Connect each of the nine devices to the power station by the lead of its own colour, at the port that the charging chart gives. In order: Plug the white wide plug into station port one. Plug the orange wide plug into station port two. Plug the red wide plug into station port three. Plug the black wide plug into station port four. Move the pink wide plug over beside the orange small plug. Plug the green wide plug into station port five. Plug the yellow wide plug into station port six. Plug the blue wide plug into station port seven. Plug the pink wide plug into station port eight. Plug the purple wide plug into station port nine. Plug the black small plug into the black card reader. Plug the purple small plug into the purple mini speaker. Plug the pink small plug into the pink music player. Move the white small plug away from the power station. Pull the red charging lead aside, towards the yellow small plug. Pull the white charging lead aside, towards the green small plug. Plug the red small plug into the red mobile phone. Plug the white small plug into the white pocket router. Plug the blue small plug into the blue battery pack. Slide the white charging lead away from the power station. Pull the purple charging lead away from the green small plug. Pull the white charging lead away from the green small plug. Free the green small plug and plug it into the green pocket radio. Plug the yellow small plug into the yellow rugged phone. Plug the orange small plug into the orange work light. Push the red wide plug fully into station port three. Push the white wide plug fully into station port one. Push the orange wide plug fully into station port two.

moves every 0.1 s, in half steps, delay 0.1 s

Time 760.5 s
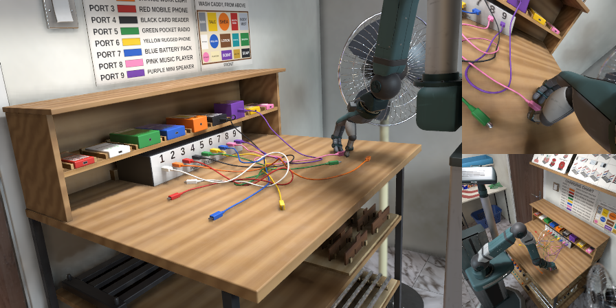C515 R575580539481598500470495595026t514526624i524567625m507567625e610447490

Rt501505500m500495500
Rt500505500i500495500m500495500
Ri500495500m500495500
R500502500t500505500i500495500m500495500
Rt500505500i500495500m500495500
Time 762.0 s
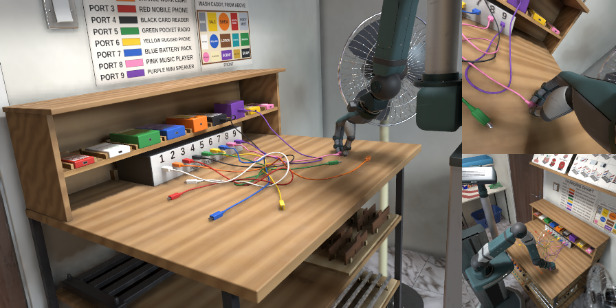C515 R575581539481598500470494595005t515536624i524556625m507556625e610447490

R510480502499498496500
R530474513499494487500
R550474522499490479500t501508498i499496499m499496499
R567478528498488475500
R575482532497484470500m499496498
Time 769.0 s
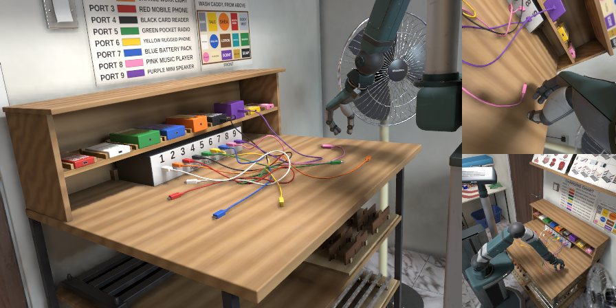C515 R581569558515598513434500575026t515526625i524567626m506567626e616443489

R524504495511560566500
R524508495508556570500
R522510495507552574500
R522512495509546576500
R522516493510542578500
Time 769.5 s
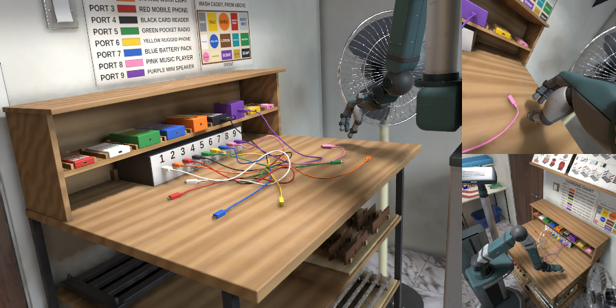C515 R584570557460587528499469595026t515526625i524567626m506567626e618450496

R522518495509536576500
R515518495506526563500
R511514498506516546500
R506508499
R502504500503502507500
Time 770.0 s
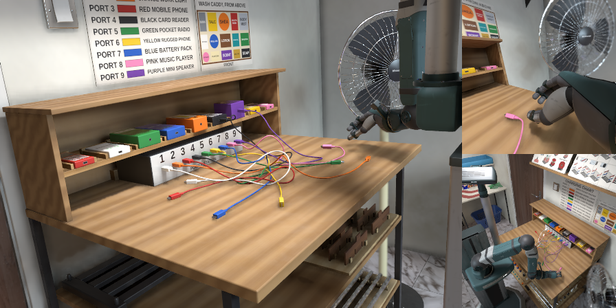C515 R587572556429554546538474589026t515526625i524567626m506567626e617466504

hold
hold
hold
hold
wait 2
R487506503500498498500
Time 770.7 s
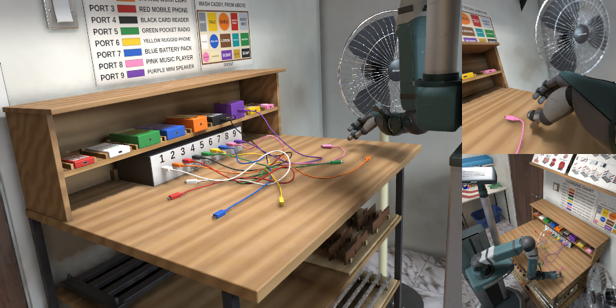C515 R587572556429553546538474589026t515526625i524567626m506567626e617466504

R470512507505494497500
R450518511507490496500
R441524515510488494500
R446526512507490496500
R459524509502492499500
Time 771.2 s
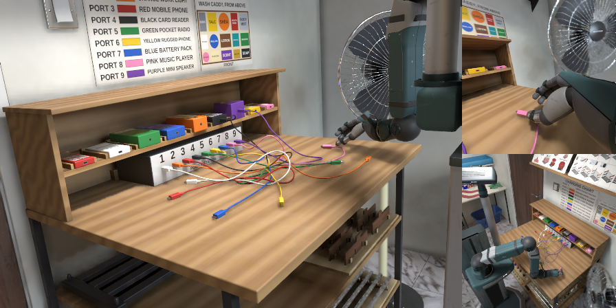C515 R576577559427553543529467590026t515526625i524567626m506567626e611473505

R474518506
R485514505500498500500t500506500i500494500m500494500
R491508502
R498506500i500494500m500494500
R500504500t499502499i500497499m500498499
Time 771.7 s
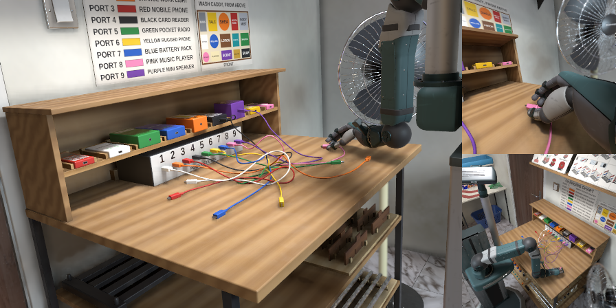C515 R571580560426553541527467591015t516532625i524562626m506562626e609477505

R502504500t499507498i499495499m500496498
Rt498501500i500499500m500499500
Rt498498500
Rt499501499i500499499m500499499
Rt499509497i499494498m500494498
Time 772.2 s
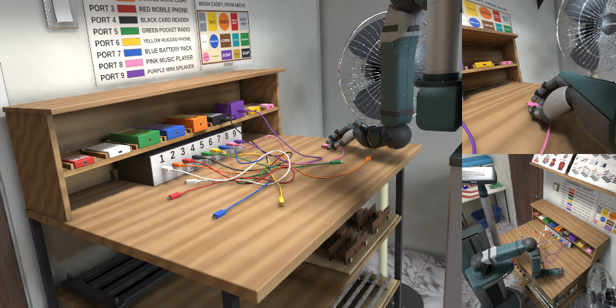C515 R571581560426553541527467590009t517535623i524559625m506560625e609477505

Rt500516495i499491497m500491496
Rt500511497i499494499m500493498
R500496500t500509497i499496499
R500472500t499505498i499498499m499494498
R500450500t499506498
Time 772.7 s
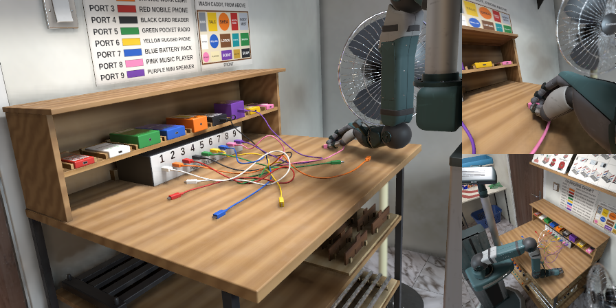C515 R572579560426553541527467591000t517541622i523554624m506558625e609475504

R500458498
R499482498i500498500
R498498500
hold
R499498498502500500500
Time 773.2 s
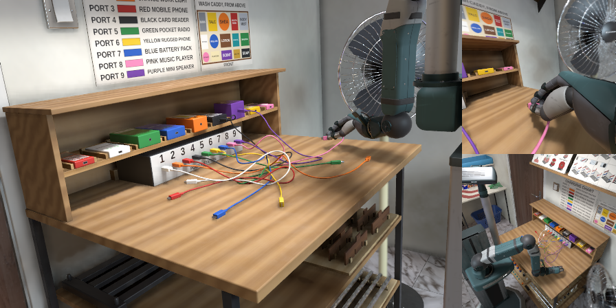C515 R571574560426553541527467591000t517541622i523553624m506558625e609470503

R487496487500496500500
R472494469500492500500
R455488448500488500500
R442484431500482500500
R436482423500480500500
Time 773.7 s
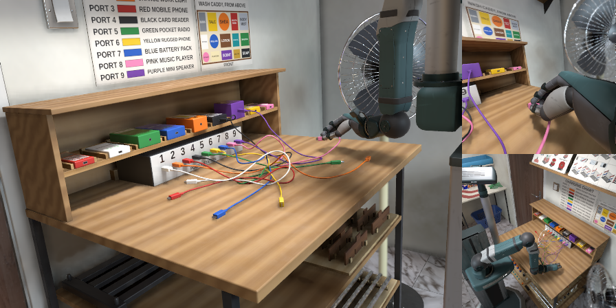C515 R563571550423553535519467592000t517541622i523553624m506558625e604467499

R435480419500480500500t500508497i500498499m500493497
R437480419500480500500t500510497i499497499
R441482420500480500500t500511496i499496498m500492496
R450486433500484500500t499509497i499497499m500493497
R464490451500488502500t499507497i500498499
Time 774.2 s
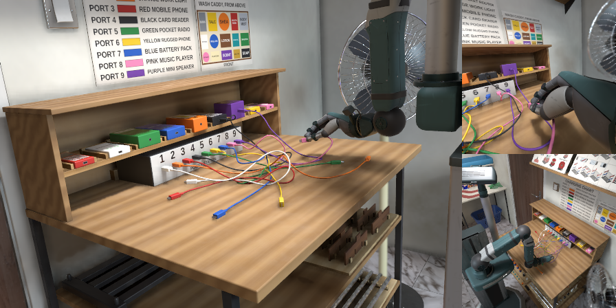C515 R548567530418553522504467594000t517541622i523552624m506558625e595462489

R480494473t499507498
R490498489500496500500
R497500497
hold
B501500500
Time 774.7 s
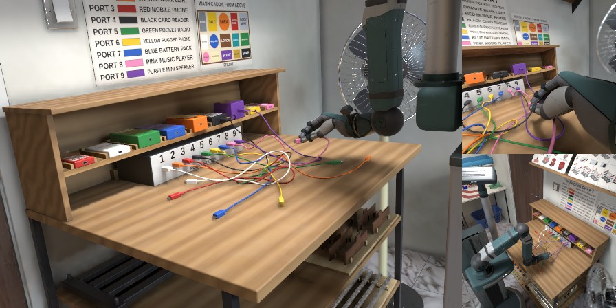C515 R545566527417553519501467594000t517541623i523552624m506558625e593462488

B506500500
B516500500
B529500500
B541500500
B551500500
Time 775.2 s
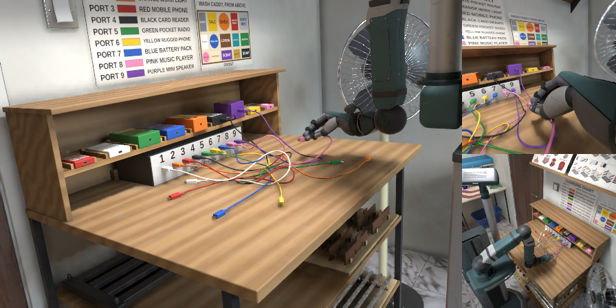C515 R552566535418553519501467594000t517541623i523552624m506558625e600462496

B558500500
B563500500
B567500499
B568500499
B567500500
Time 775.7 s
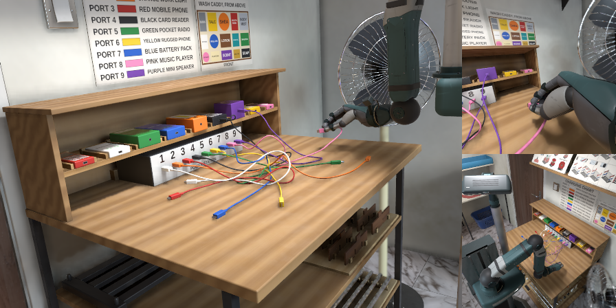C515 R572566561417553519501467594000t517541623i523552624m506558625e620462522

B563500500
B556500500
B547500500
B537500500
B526500500
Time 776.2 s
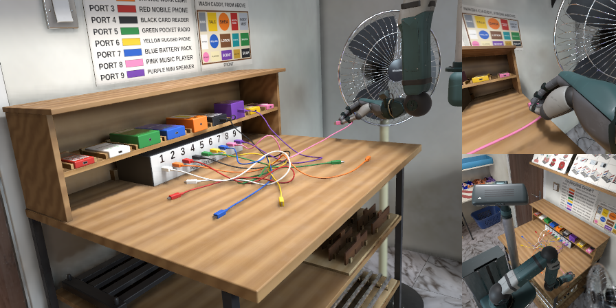C515 R589566583417553519501467594000t518541623i523552624m506557625e637462544

B514500500
hold
hold
hold
hold
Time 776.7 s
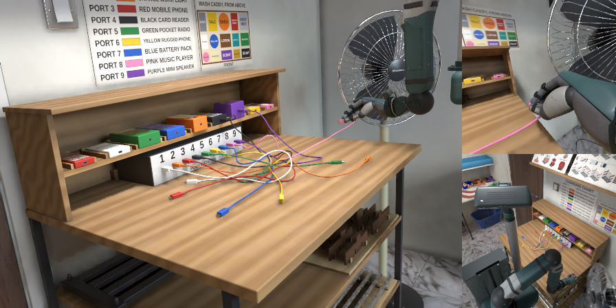C515 R591566585417553519501467594000t518541623i523552624m506557625e639462547

R489500485500496500500
R476500470500492500500
R470500462500490500500
R471500465500490500500
R483498476
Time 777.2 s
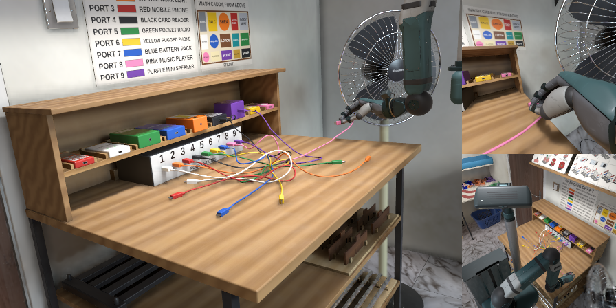C515 R587566580417553515496467594000t518541623i523552624m506557625e636462544

hold
R499500498
hold
hold
B503500500
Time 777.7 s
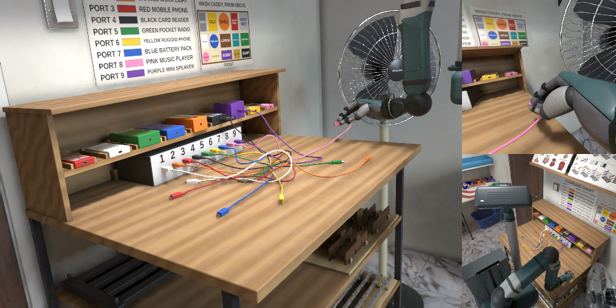C515 R585566578416553513494467594000t518541623i523552624m506557625e635462543

B510500501
B517500502
B515500502
hold
hold
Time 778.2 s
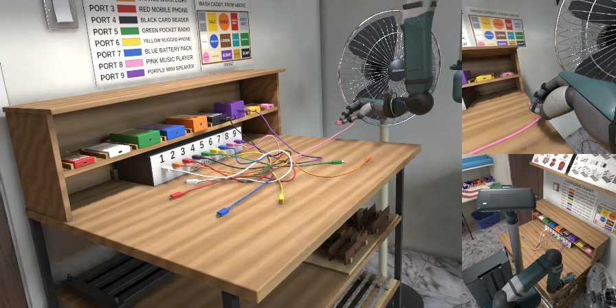C515 R588566582416553513494467594000t518541623i523552624m506557625e638462547

hold
hold
hold
hold
hold
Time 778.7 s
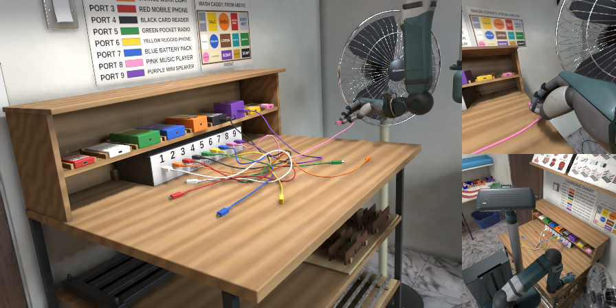C515 R588566581416553513494467594000t518541623i523552624m506557625e638462547

R490496508488502506500
R478492515477506511500
R462488524463508518500t499509497i499498500
R451484532451512524500t499508497
R444480536447516527500t499510496i499497499m500492497
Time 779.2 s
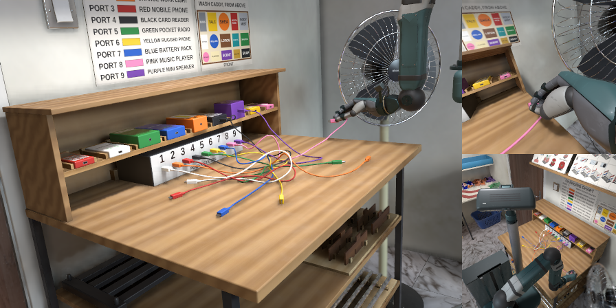C515 R582564585412546507500486599000t518541623i523552624m506557625e638460546

R445480534445518524500t499512495i499496498
R445480534445520524500t499514494i499495498m500490496
R445482534446522522500
R445482534446522522500t499513495
R443480534448524521500
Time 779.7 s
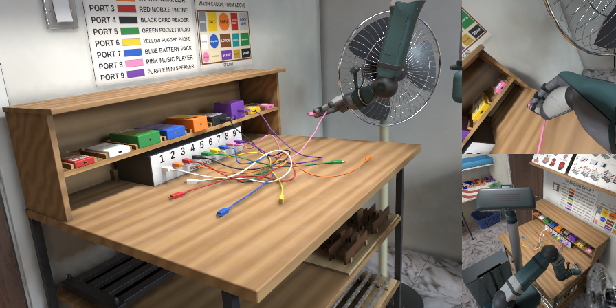C515 R565558594404526505516542590000t518541623i522552624m507557625e638455541

R443478534448526521500
R443480532446528520500
R441480531446530518500
R442482530451530515500
R446488530462524512500
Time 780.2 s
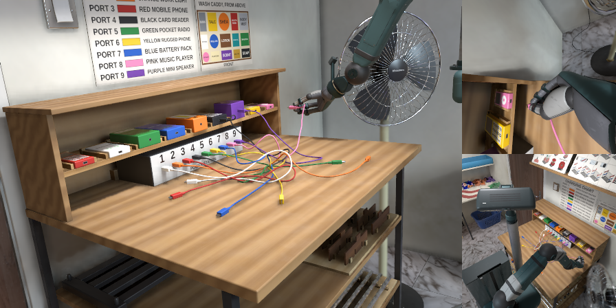C515 R549553603403514521524580555000t518541623i522551624m507557625e636455539

R452498530476516507500
R464506524487508503500
R477508517
R489506510t499511496i500497499m499492496
Rt499508497i500499500m499493497
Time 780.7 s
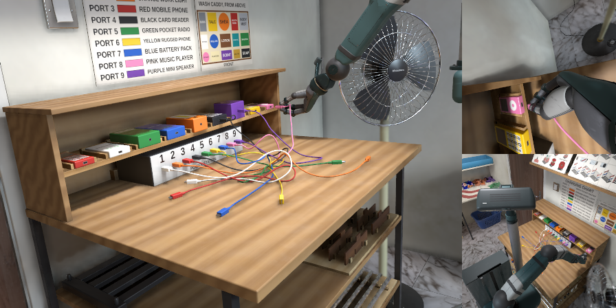C515 R540554609405514527525587543000t518541623i523551624m507557625e633461541

hold
hold
hold
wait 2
R494496509502498499500
R488494516504496499500
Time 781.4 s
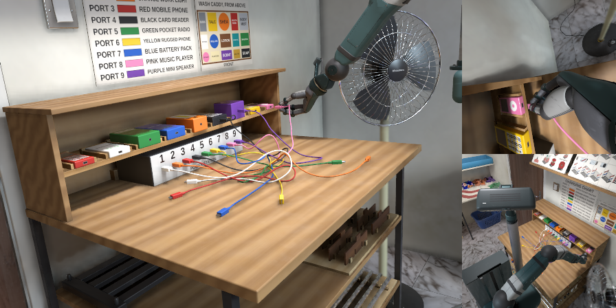C515 R540554609405514526525587543000t518541623i523552624m507557626e633462541

R491496512504498499500
R497498505
hold
hold
hold
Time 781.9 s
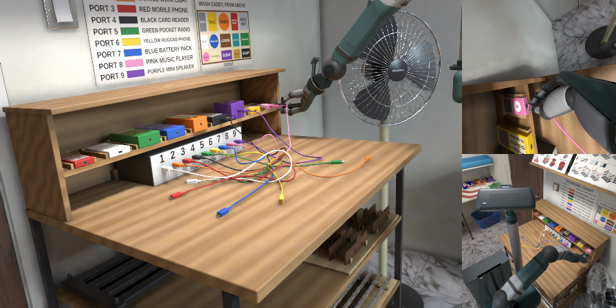C515 R539553611404514525525585546000t518541623i523552624m507557626e632463541

R498502500
R496504501
R494504501
R494504501
R495502503
R495500505
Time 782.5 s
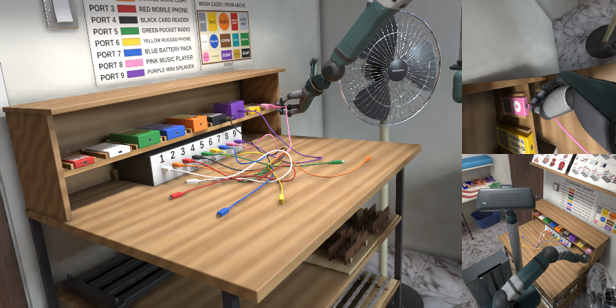C515 R537554612404514525525585546000t518541623i523552624m507558626e632465542

R495498505
Rt499510496i499497498m499492496
Rt499512495i499496498m499491496
Rt499513495m499490496
Rt500517493i499494498m500489495
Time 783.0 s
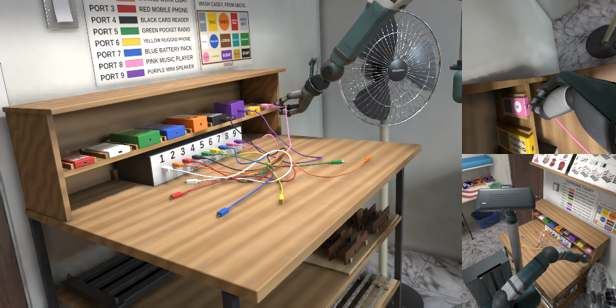C515 R537554612404514525525585546000t518542623i523551624m506557626e632465542

R495498503t501525487i498489495m499484492
R490498506t501526486m499484491
R488498507i497489495m499483491
R486498509t502524488m502483491
R483500510
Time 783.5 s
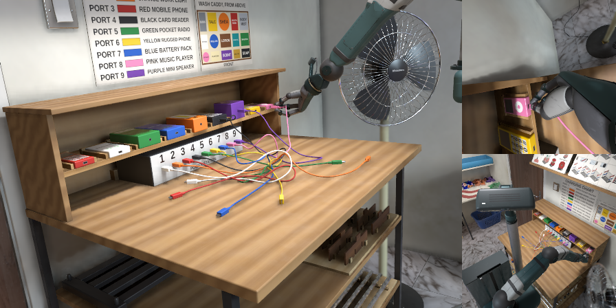C515 R536554613404514525525585546000t516544622i521551624m500556625e631466542

R483500510
hold
R484500508
hold
hold
